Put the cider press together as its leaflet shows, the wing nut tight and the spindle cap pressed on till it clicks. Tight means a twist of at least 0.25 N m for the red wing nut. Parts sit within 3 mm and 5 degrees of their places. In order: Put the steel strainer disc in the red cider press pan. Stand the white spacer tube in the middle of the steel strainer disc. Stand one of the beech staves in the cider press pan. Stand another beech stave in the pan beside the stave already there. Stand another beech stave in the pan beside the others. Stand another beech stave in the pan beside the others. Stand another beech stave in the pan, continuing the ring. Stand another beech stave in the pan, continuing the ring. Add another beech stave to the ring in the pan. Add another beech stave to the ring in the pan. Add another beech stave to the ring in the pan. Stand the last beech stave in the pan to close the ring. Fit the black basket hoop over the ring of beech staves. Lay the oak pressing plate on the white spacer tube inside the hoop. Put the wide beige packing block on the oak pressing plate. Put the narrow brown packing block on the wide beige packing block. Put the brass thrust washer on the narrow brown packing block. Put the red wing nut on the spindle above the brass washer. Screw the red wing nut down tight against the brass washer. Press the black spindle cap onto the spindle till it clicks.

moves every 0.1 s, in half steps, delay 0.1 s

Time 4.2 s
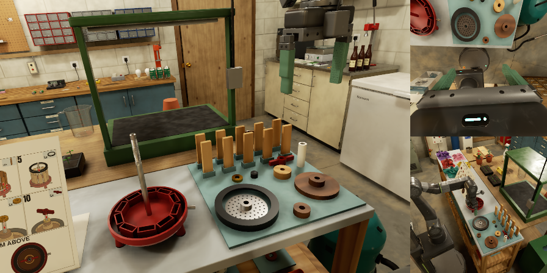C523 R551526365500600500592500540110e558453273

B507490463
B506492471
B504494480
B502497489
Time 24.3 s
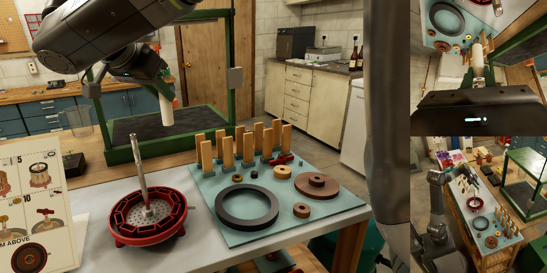C523 R474530384538573557417500555023e526460305

R420488460500498500500
R445506474
R471516486
R490512493
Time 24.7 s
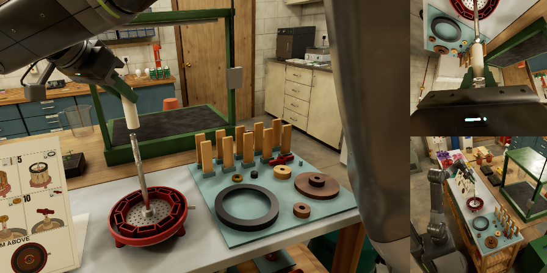C523 R458529377537573557416500554023e516463303

hold
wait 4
R504498501
hold
R504498501
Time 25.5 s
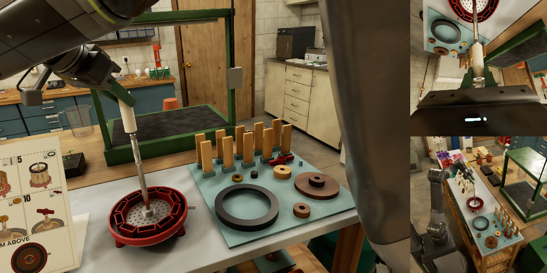C523 R458530376537573557416500554023e515464303

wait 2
R503500500
R503504500
R504508498
R502510497
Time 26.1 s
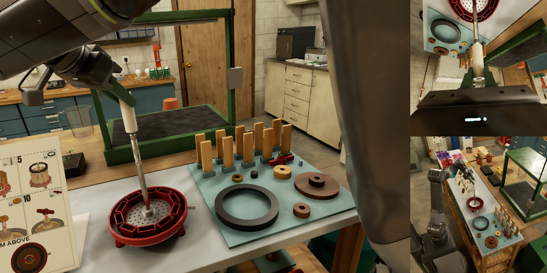C523 R458530376537573557416500554023e515464303

R501510498
R503510500
R503510500
hold
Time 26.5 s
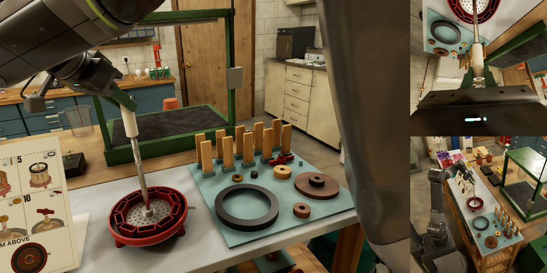C523 R458533376537573557416500554023e515464303

hold
hold
R503526500
R503556500
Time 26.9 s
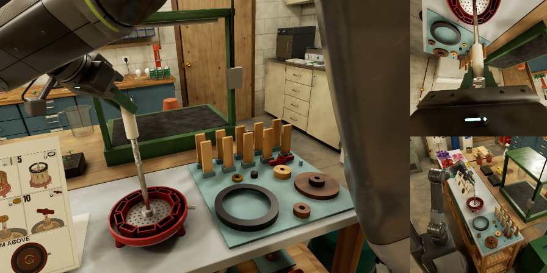C523 R458534376537573557416500554023e514464303

R503576500
R503584500
R503590500
R501592498
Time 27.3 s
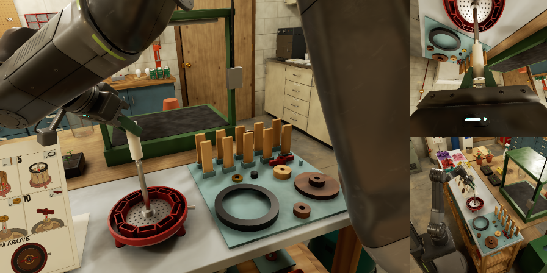C523 R458549376537573557416500554023e510467305

R501592498
R503590500
R504586498
R504578498
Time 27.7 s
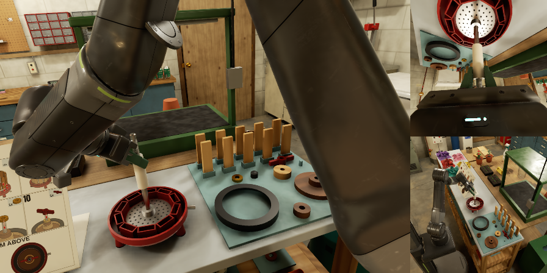C523 R458570376537573557416500554023e501473308

R503560500
R503542500500498500517
R501520498
hold
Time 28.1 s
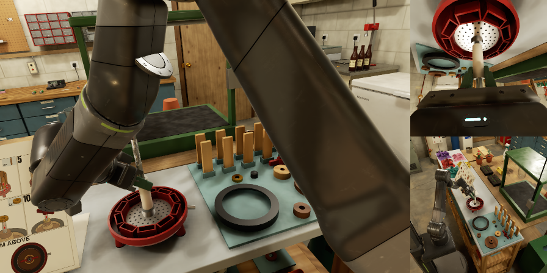C523 R458584376537573557416500554023e495478311

R503500500
hold
hold
hold
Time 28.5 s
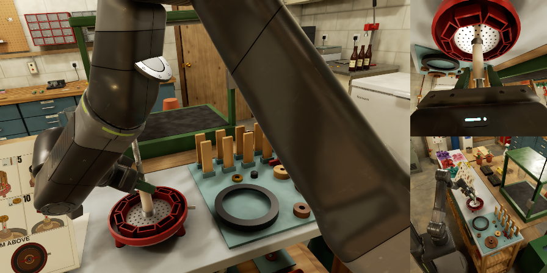C523 R458584376537573558415500553040e494479311

hold
R488482479
R474464458499502502500
R458446446498504503500
R447440450495506504500
R440446473490512507500
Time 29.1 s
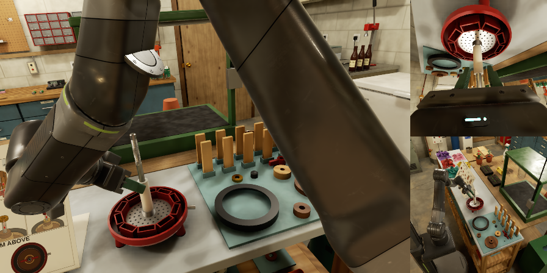C523 R452578369536574557416500554040e495477306

R441458506486516509494
R452476547484518511500
R468492576485518514500
R493500592485520514500
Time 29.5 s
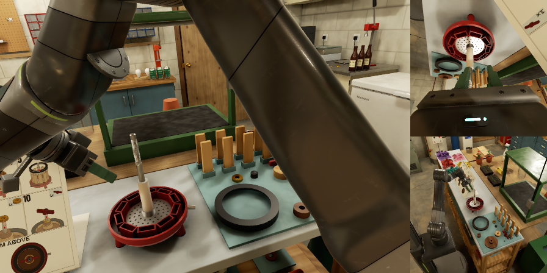C523 R440569370537581545422500563040e492480308

R516500595486520515500
R544502588485520516500
R565504576487518518500
R578506566487518518500
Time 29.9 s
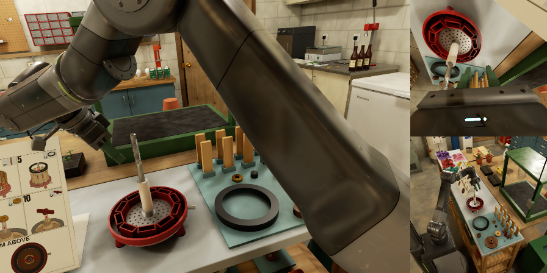C523 R442569390534589530433501574034e492484322

R584506558487520518500
R587506558490520517500
R588506556490520517500
R588506556490518517500
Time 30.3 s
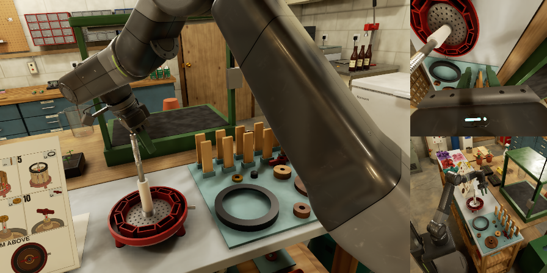C523 R459571404525595516444500583034e503480331

R588508556491518518500
R588508553491520518500
R586504555491520518500
R580504553492518517500
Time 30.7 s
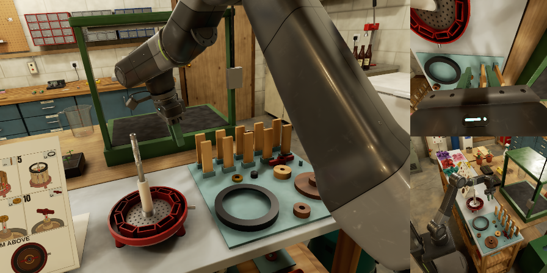C523 R478573416513599506457500590034e514478340

R571504546494514515500
R555504534496512512500
R538502523498508509500
R520500510
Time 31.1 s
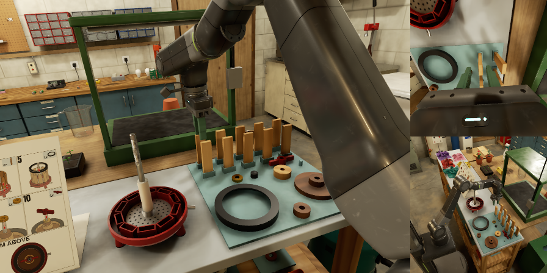C523 R493575426502600500468500595034e523478347

hold
hold
hold
R501498498
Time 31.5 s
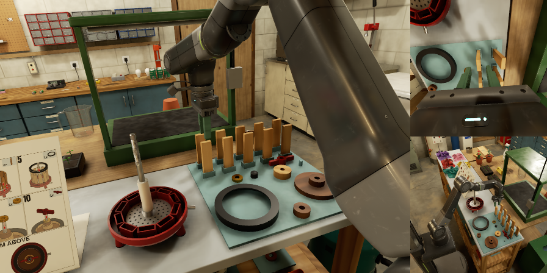C523 R495575428500600500469500595034e525478348

hold
hold
R500498497
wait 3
R503524500
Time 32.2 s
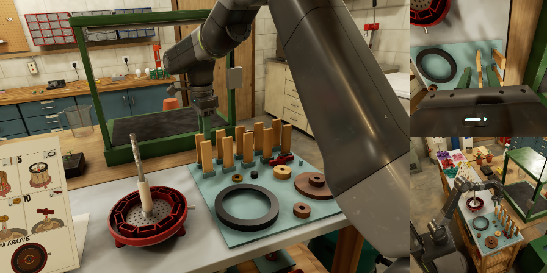C523 R495575428500600500469500595034e524478348

R503546500
R501550498
R501538498
R502520497
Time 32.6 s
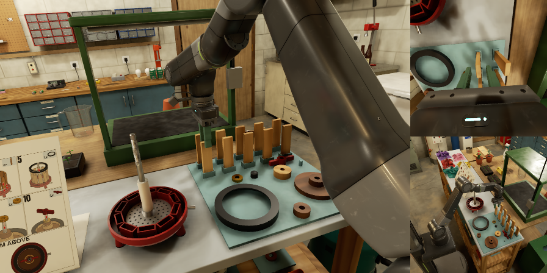C523 R495583428500600500469500595034e523481350

hold
hold
R501498498500502500466
hold
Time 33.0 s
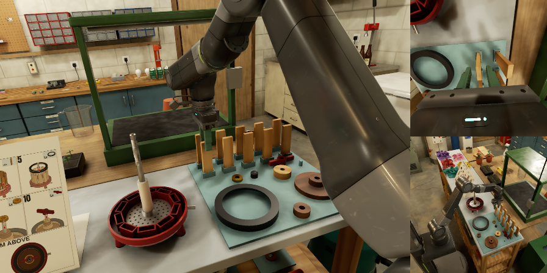C523 R495585428500600500469500595034e523482351

R501498498500500500500
hold
hold
hold
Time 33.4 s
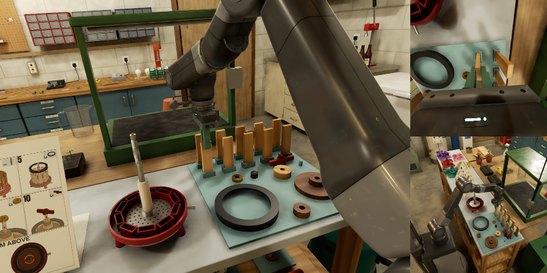C523 R495585428500600500470500595011e523482351

R501494498
R501468498
R500440497
R492424491500504500500
R479424484500512500500
